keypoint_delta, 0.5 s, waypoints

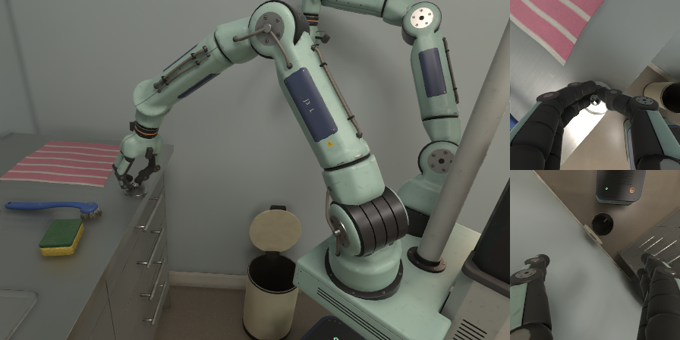R 192 236 1240, 0 100 0, -71 0 -71, 152, tips 0 -92 177, 15 90 178, -15 90 178. L -314 499 850, -30 94 16, 73 12 67, 5, tips 0 15 175, 15 -7 174, -15 -18 178. Camera 1442, 4 46 89, 100 -9 0

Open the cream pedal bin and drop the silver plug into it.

R500500500 L516447503497499498505501505t500489496i500501500m500513497
